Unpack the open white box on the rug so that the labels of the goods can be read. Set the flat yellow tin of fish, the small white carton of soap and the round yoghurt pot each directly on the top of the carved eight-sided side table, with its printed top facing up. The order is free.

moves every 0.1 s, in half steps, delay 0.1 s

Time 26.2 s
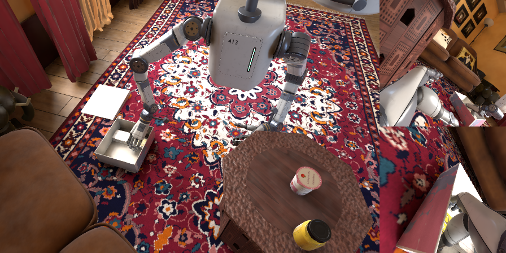C552 R437760422472596506469497405090t515494625i521599625m504599626r487599621l472597606e452649451 L561715408402508519520524595096t515512623i521394624m504394625r487393622l472396602e627664452

Rt500506500i500494500m500495500r500493500l500490503
Rt500512500i500488500m500489500r500487500l500485504
Ri500489500m500489500r500487500
Rt500510500i500489500m500488500r500488500l500492501
Rt500510500i500490500m500489500r500495500
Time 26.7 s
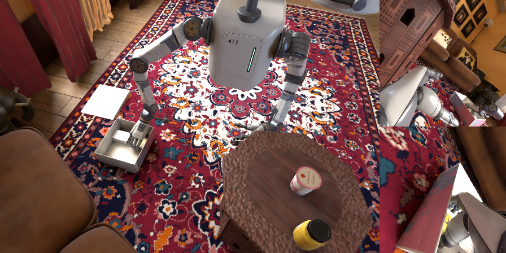C552 R437760422471596506469497405069t515505625i521588626m504589626r488588621l472584609e452649451 L561715408402508519520524595096t515512623i521394624m504394625r487393622l472396602e627664452

Rt500504500i500499500m500500499r500499500l500502500
Rt500516499i500495500m500500499r500498500
Rt501528497i500490499m500497499r500497500
R500498500t501529496i499487499m500494499
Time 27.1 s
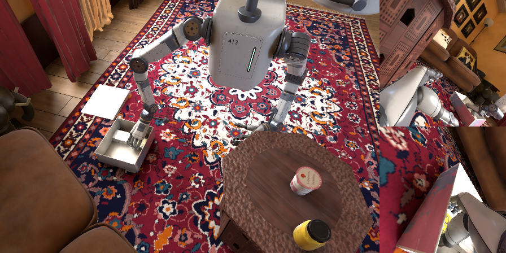C552 R437760422472596506469497405062t516508625i521585626m504586625r487585622l472584609e452649450 L561715408402508519520524595096t515512623i521394624m504394625r487393622l472396602e627664452

R498486500t501530495i499483498m500490499r500495500l501497500
R496468500
R494446500
R492430498t500529495i500483498
